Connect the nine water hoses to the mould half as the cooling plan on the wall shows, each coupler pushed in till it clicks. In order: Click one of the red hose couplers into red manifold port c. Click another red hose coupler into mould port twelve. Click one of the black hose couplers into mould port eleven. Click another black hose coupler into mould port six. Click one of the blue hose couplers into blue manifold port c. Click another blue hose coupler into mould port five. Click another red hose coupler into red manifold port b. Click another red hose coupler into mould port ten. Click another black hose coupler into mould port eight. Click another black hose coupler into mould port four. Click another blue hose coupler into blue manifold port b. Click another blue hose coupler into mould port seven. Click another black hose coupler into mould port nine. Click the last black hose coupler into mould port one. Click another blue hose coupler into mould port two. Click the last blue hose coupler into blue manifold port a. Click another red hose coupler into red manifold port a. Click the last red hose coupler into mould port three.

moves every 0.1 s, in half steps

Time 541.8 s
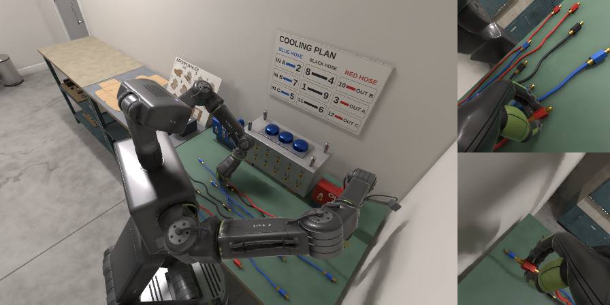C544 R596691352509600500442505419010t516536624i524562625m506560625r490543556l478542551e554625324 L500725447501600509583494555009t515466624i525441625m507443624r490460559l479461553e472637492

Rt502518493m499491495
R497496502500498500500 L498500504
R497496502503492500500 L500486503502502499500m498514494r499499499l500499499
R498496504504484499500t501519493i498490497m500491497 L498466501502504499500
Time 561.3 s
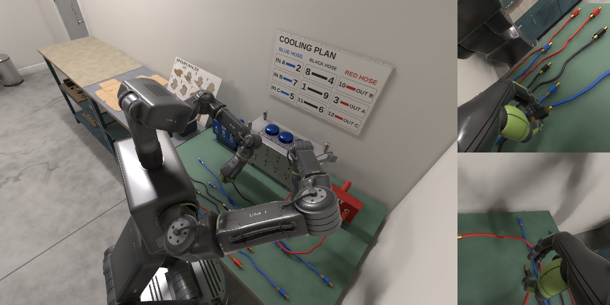C544 R571687382511599512500512401030t515524624i524569625m506570625r490540566l479539560e551615332 L505712434502599510582493557010t516466624i524440625m507444624r490458556l478458551e475648491

R426524552497534502500 L453448562500502500500
R427520553497534502500 L446466572500504500500
R428518551498534504500e492514562 L442484577
R430516549500534503500 L440496579501504502500
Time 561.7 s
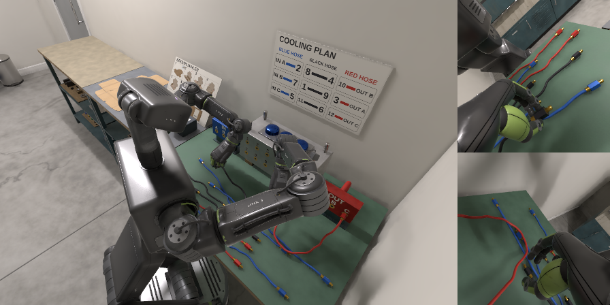C544 R554693394512599506472509404030t515524624i524569625m506570625r490540566l479539560e550619346 L493704452503599510583492555010t516466624i524440625m507444624r490458556l478458551e458643500

R431516548500536503500 L442508577501504502500
R431522548500536503500 L444520573
R430534547500534503500 L450530564500502500500
R433544544501532504500 L457534554500504500500
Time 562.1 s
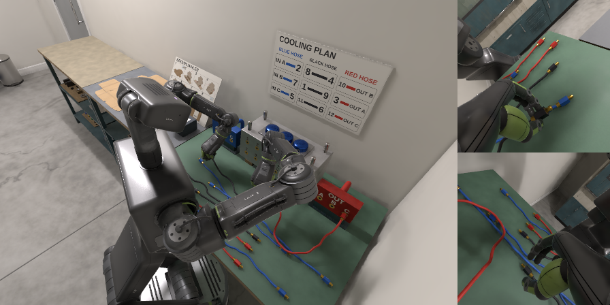C544 R539699405511599501448507415030t515524624i524569625m506570625r490540566l479539560e548624357 L482709468503600509584492553010t516467624i524440625m507444624r490458556l478458551e441644505

R444552539501528504500 L468536542e468506503
R456556531500522503500 L477536530
R468554520501516502500 L485528518
R476546512503512500500 L490520510
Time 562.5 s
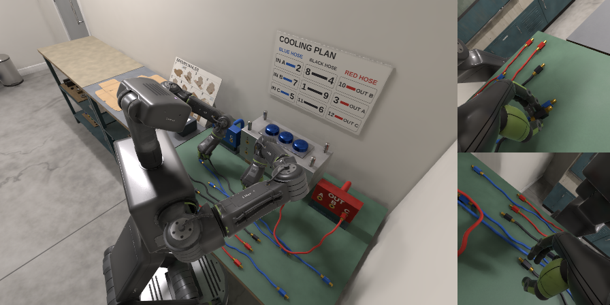C544 R530711412509600500435506424030t515524624i524569625m506570625r490540566l479539560e546632365 L477717474503600509585493552010t516467624i524440625m507444624r490458556l478458551e434646506

R483536507 L495510503
R491524504500504500500 L497502500
R496512501
hold
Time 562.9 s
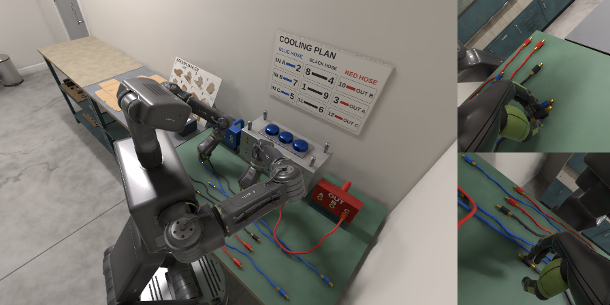C544 R528716413509600499433506426030t515524624i524569625m506570625r490540566l479539560e545637367 L477718475503599510585493552010t516467624i524440625m507444624r490458556l478458551e434646506

hold
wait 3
R501498494 L501496494
hold
hold
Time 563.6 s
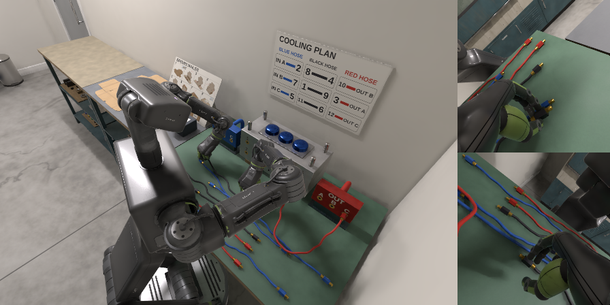C544 R529715413509600499433506426030t515524624i524569625m506570625r490540566l479539560e545636367 L477718474503599510585493552010t516467624i524440625m507444624r490458556l478458551e434646506

hold
R498498497t500504500i500496500m500496500
R494500495498500504500
R493500493493500507500i500497500
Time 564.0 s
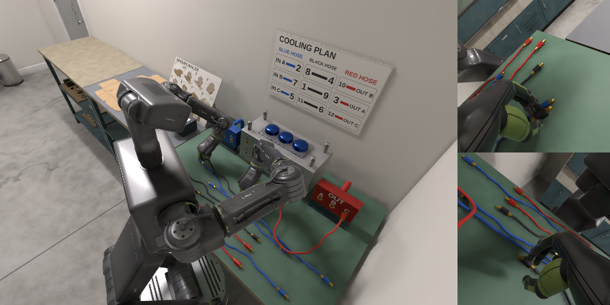C544 R528716412507600498433503426024t515527624i524566625m506566625r490540566l479539560e545637367 L477718474503599510585493552010t516467624i524440625m507444624r490458556l478458551e434646506

R490500492491500509500t500502500
R490502492493500507500t500499500
R491502491493502507500t500502500i500498500m500498500
R491502491491502509500t500508498i499495499m500496499r500500498l500501498e498524504
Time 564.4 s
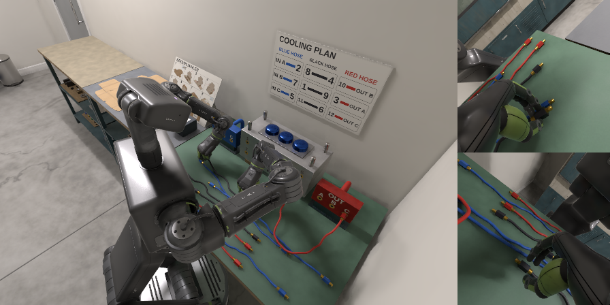C544 R526716411502600493432496426023t515527624i524565625m506565625r490540566l479539560e545639368 L477718474503599510585493552010t516467624i524440625m507444624r490458556l478458551e434646506

R490502492491500509500t500500501i500501500m500500501r500500499l500500499e496528508
R491502494492500506500t500499500i500502500m500501500r500500501l500500501e496528508 Le500500500
R491502494492500506500t500496501l500500501e495524506
R493504493495500506500m500501500r500500501e496522505
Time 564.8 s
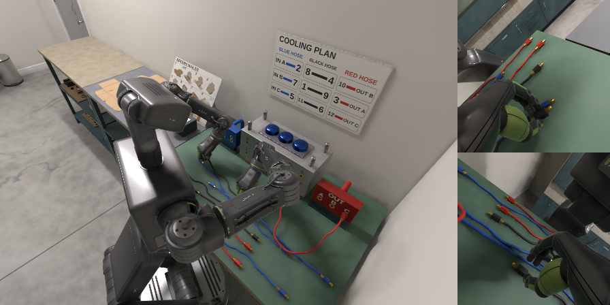C544 R524717410497599486433487427021t515529624i524565625m506565625r490540566l479539560e544645369 L477717474503599510585492552010t516467624i524440625m507444624r490458556l478458551e434646506

R495508493496500505500e496520505
R497510495497500502500e495516506
R495508496497500502500e495518506
R497508495497500502500
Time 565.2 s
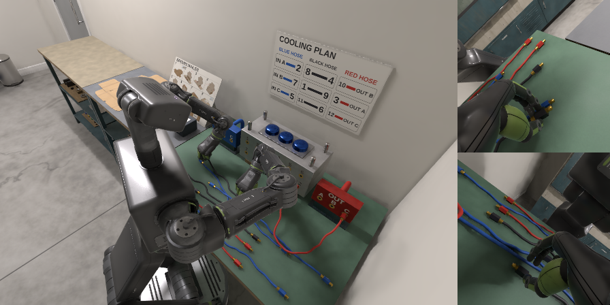C544 R523719409493598483433483428022t515528624i524565625m506565625r490540566l479539559e544649370 L477718474503599510585493552010t516467624i524440625m507444624r490458556l478458551e434646506

R497510495
R498510497
R499510496e498520501
R500510497e498522497
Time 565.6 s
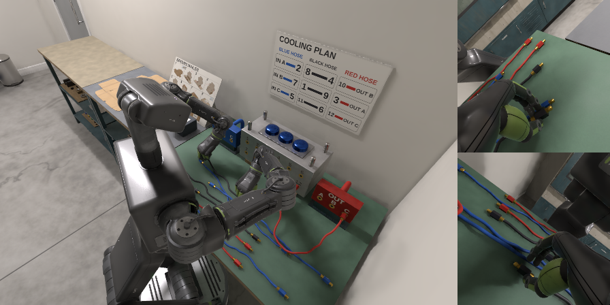C544 R523722409493598482433482428022t515528624i524565625m506565625r490540566l479539559e543652370 L477718474503599510585493552010t516467624i524440625m507444624r490458556l478458551e434646506

R499510496e497518500
R499508498e496514501
R499512498e496516501
R499510498e496516501
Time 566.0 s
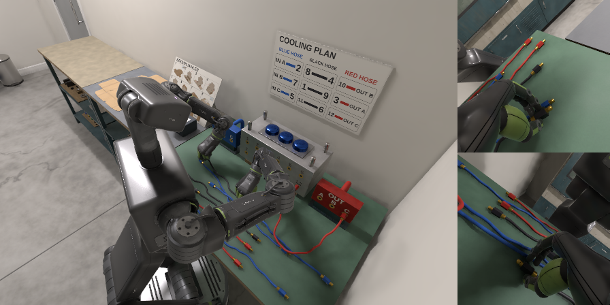C544 R523724409493598482433482428022t515528624i524565625m506565625r490540566l479539559e543655370 L477718474503599510585493552010t516467624i524440625m507444624r490458556l478458551e434646506

R498510497e497514502
R498510494e497514502
R498510494t499499501
hold
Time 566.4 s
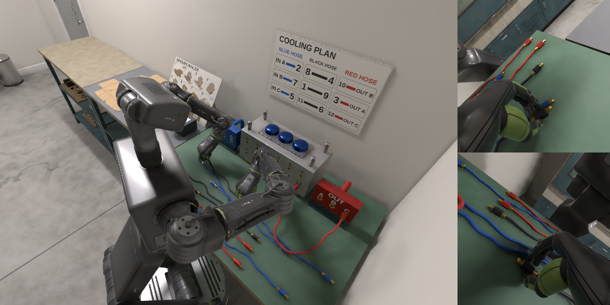C544 R523724410494598483433483428020t516530624i524565625m506565625r490540566l479539559e543656369 L477718474503599510585493552010t516467624i524440625m507444624r490458556l478458551e434646506

hold
R499498496500500500500t499498501
Rt498497501
R498500497
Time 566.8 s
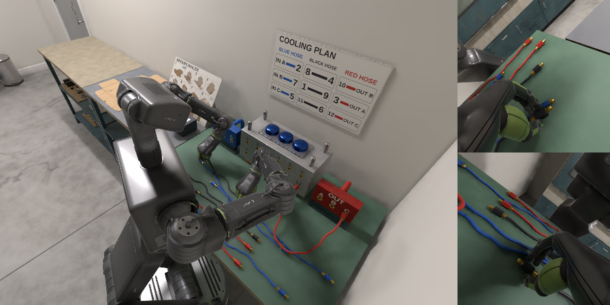C544 R523724409494598483433484428021t515529625i524565625m506565625r490540566l479539559e543656369 L477718474503599510585493552010t516467624i524440625m507444624r490458556l478458551e434646506

Rt499498500
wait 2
R497488495498500501500t499494500i500504500m500504500e499508498
R498476497t499493500
R499466498500500503500t500496500
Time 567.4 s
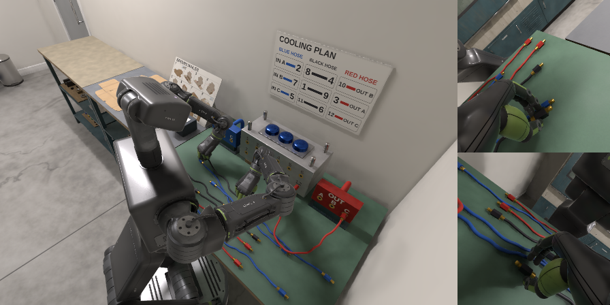C544 R523722409493598483433483428029t514524625i524568625m506568625r490540566l479539559e543657368 L477718474503599510585493552010t516467624i524440625m507444624r490458556l478458551e434646506

R500464503t501500500
R498470504498500501500
R498478504e496500508
hold
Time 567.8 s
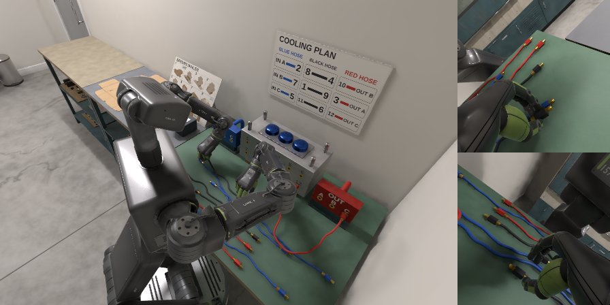C544 R523716410492598482433481428030t515524624i524569625m506569625r490540566l479539559e543654369 L477718474503599510585493552010t516467624i524440625m507444624r490458556l478458551e434646506

hold
R500498497
hold
R499498498502500499500t500501500i500501500
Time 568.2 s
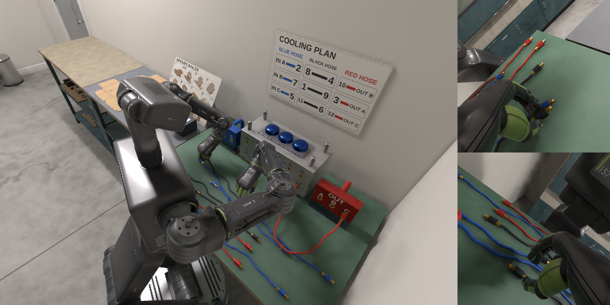C544 R523716411492598482433481428030t515524624i524569625m506569625r490540566l479539559e543655369 L477718474503599510585493552010t516467624i524440625m507444624r490458556l478458551e434646506

R497500495507500493500t500506499i500499500m500498499r500500499e507484493
R496502491515502487500t500502500i500498500m500498500r500501500
R496504488520502483500t500505499m500497499r500500499
R496508488521502481500t500499500m500499500r500500501
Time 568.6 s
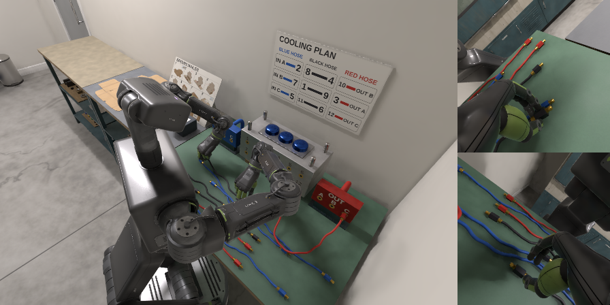C544 R523717410501600491432494427025t515527624i524568625m506567625r490540566l479539559e546651364 L477718474503599510585493552010t516467624i524440625m507444624r490458556l478458551e434646506

R498514490516502484500
R497520492509502491500m500501501
R498528497505500497500
R500532497
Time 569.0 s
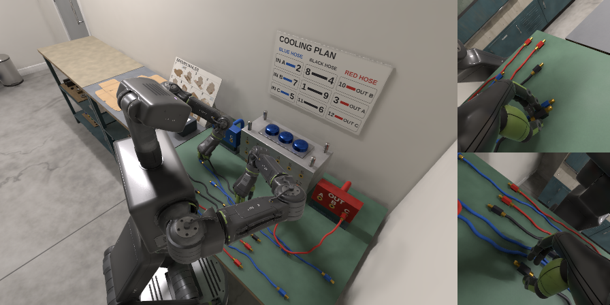C544 R523720409509600499431505428025t515527624i524567625m506567625r490540566l479539559e548651361 L477718474503599510585493552010t516467624i524440625m507444624r490458556l478458551e434646506

R500528497
R499520496
R498510497
hold
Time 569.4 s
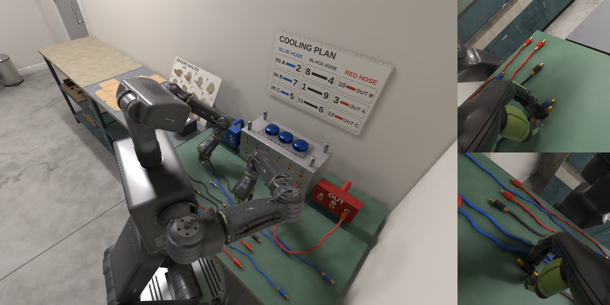C544 R523725409508600499431505428024t515527624i524566625m506566624r490540566l479539559e547653361 L477718474503599510585492552010t516467624i524440625m507444624r490458556l478458551e434646506

Ri500501501
hold
Rt500504500i500497500m500497501
Ri500495500
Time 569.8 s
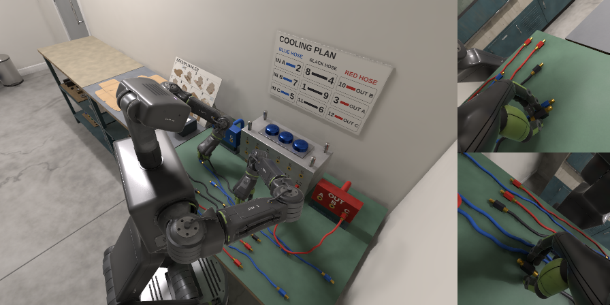C544 R523725409508600498431504428024t515527624i524566625m506566625r490540566l479539559e547654362 L477718474503599510585493552010t516467624i524440625m507444624r490458556l478458551e434646506

R499506498m500496501
R502506499t500504500i500496500m500496501
R503506500502502499500i500495500m500496501
Rt500499500i500494500m500496501
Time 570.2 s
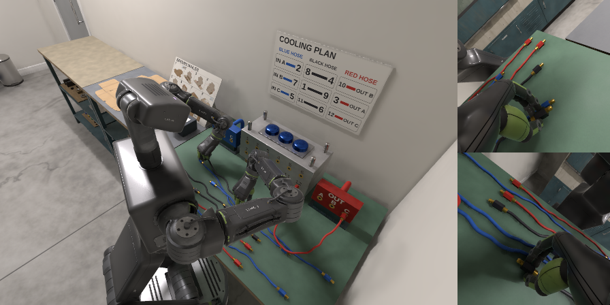C544 R522725409508600499431504428015t515531624i524562626m507561625r490540566l479539559e547654362 L477718474503599510585493552010t516467624i524440625m507444624r490458556l478458551e434646506

Ri500499499m500496500
Ri499500499m500495500
Rm500495500
Rt500506499i499497500m500499500r500500499
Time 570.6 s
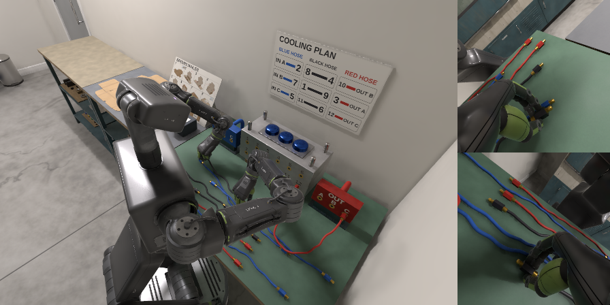C544 R523725409508600499431505428015t515528624i524561625m507556624r490540566l479539559e547654362 L477718474503599510585493552010t516467624i524440625m507444624r490458556l478458551e434646506

Rt501517495i499491498m499496498r500500497l500500498
Rt503528490i498486495m499491495
Rt503529488i498485494m499488494r500500497l501500497
Rr500500497
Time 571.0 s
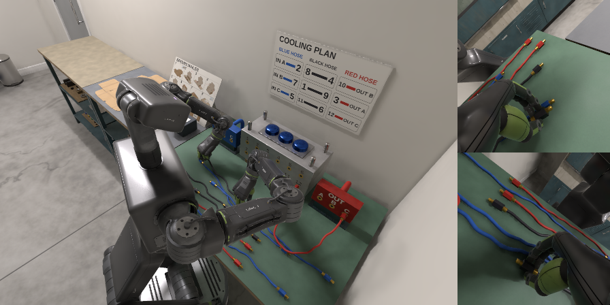C544 R523725409508600499431505428009t515533623i524559625m506556624r490540564l478539557e547654362 L477718474503599510585493552010t516467624i524440625m507444624r490458556l478458551e434646506

Rr500500497l501501498
R502502496t503527489r500500497l501501498 L500496497
R502486496502498499500i497485495m499488494r500500497l500500498 L500484497
R502466496t503528489l500500498 L500470497
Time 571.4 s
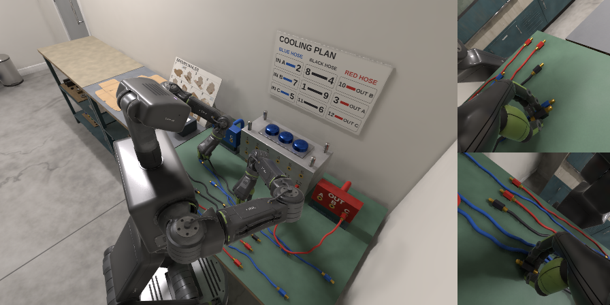C544 R523725409508600499431505428009t515533624i525559625m506556624r490540561l479540555e548653361 L477717474503600510585493552010t516467624i524440625m507444624r490458556l478458551e434646506

R500442497502494499500m499487494r500501497l500500498 L499456496502502499500
R500424497502492499500 L498444494502504496500
R502410496502488499500t503529488i496484494m499486494l500501498 L503432490502504496500
R505402494502484499500 L509424489502504496500
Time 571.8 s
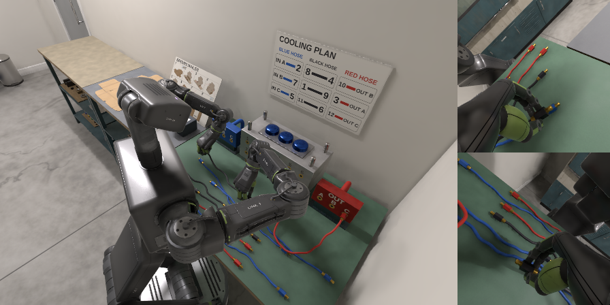C544 R523712409509600501434506425009t515533624i525558625m506556625r490541558l479540553e549644360 L478707474505599510586491551010t516467624i524440625m507444624r490458556l478458551e432642506

R513398494503476498500r500501499e499426496 L517418483504506495500
R519402492505470497500e495414496 L523418477504510492500
R523420491505468497500e489414495 L528428470505512489500
R525440490506466498500t503530488i497483494m499486493r499501499l500501499e490432490 L531442468505510489500
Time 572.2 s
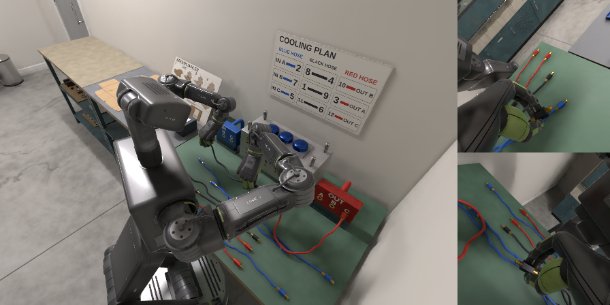C544 R527691408511599506450510414009t515533624i524558626m506556625r490542557l478541551e548627358 L482690470511599512588485545009t516467624i524441625m507444624r490458556l478458551e436636505

R526456489506464498500e492448489 L533456467503510490500
R526466489506464498500e492454486 L533466467503512490500
R528474490506464498500e496468483 L533476467505512489500
R528480490507464500500t504531487m499485492r500501500e497472482 L533482467505512489500
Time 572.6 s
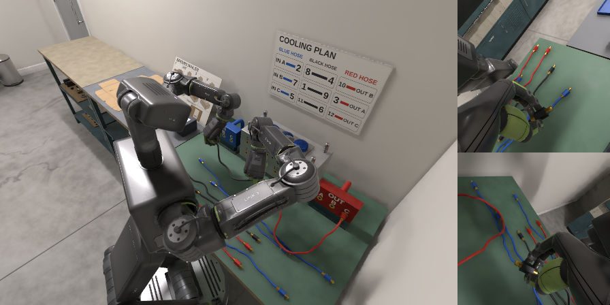C544 R533683407509599513474515404009t514532624i525557626m506556625r490542556l478542551e547617354 L489682464519597514590477537009t515467624i524441625m507444624r490458556l478458551e445632503

R528484490507466500500e496470481 L533484467502510489500
R529488489506466501500e499478478 L533488467502510489500
R528492488506464501500e504492475 L531494468504512488500
R528494490507464500500e502486474 L533494467504512488500
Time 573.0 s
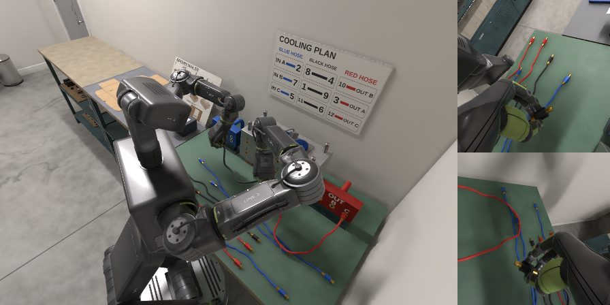C544 R540680405504598520504520402008t514533624i525557626m500555625r490543556l478542550e547613349 L498679456529594515590468528009t515467624i524441625m507444624r490458556l478458551e453629501

R528496490507464500500t504528489i496485494m505487494e499482474 L533496467502512489500
R529498489506464501500t503523492i496488496m505490496e502488474 L533498467502510489500
R529500489507464503500i496488495m504489495 L533502467502510489500
R529502489507466503500 L536504468502512489500
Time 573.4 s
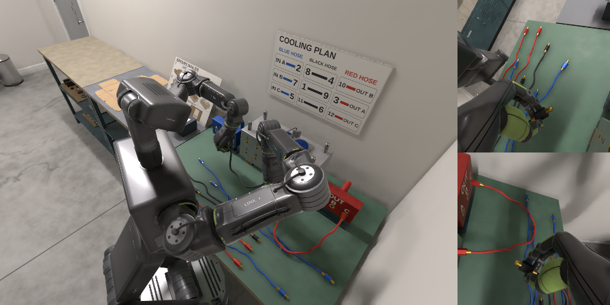C544 R546680404496597525529525408009t515533624i524558626m506556626r490543556l478542550e548610343 L506679450538592513589460520009t515467624i524441625m507444624r490458556l478458551e461628498

R529506489505466504500t503524491i497486494m500488494 L536508468501512487500
R532508490505464504500 L535510466501512487500e532496483
R532510490507464503500t503526491i498486495 L535516466502512489500
R530514491505466504500t502527490 L535522466502510489500
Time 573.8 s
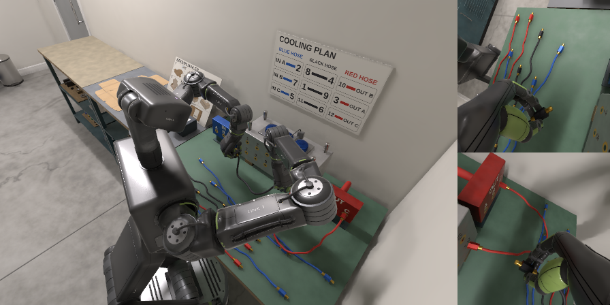C544 R553682402486595527552530420009t515532625i524558626m507555626r490543556l478542550e550613336 L514681443547588511587452511009t515467624i524441625m507444624r490458556l478458551e468628494

R529520492504468502500i497485495m498487494 L531530468500510490500
R527522493504472502500t502528489 L528534473500510490500
R518520495502480503500i496485494m499486493 L521532481500506493500
R509514496501490502500t503529489i497484494 L512522486499504496500
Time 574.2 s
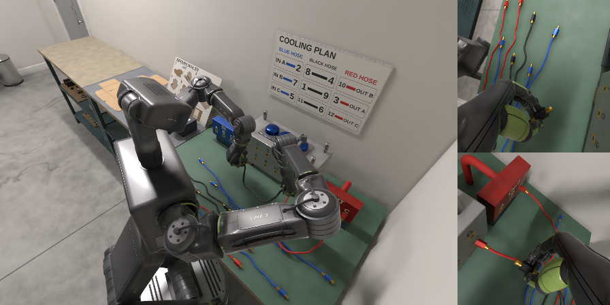C544 R558686401479594526565533432009t515532625i524558626m505555626r490543556l478542550e552617331 L520688437552585508585447505009t515467624i524441625m507444624r490458556l478458551e474631490

R503506498502496499500t503530488i497484493 L505510494
Ri497484493m497485492 L499502498
hold
hold
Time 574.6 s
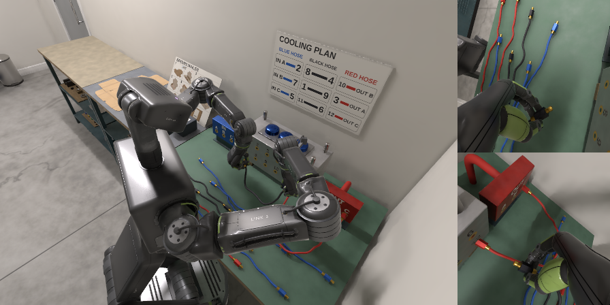C544 R559687401478594526567534434009t516532625i524556626m510555626r490543556l478542550e552618330 L522690436553584507584446505009t515467624i524441625m507444624r490458556l478458551e475632490

L499498498
hold
R497498500
hold
hold
R497498500
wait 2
